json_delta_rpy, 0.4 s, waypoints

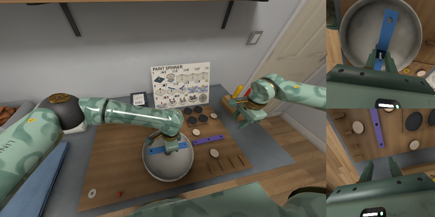R 358 -431 169, 0 0 -100, 100 0 0, 42. L 332 -84 103, 0 0 -100, 100 -1 0, 25. Base. Head -12 47. Camera 128 -16 603, 67 -14 -73, -20 -98 0

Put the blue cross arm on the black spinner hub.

{"right": {"position": {"x": 0.1, "y": 0.2, "z": 0.0}}, "left": {"position": {"x": 0.5, "y": 0.8, "z": -5.4}, "rotation": {"roll": -0.1, "pitch": -0.1, "yaw": 0.0}, "grip": 0.11}, "base": {"forward": -0.1, "left": 0.0, "turn_left": 0.0}}
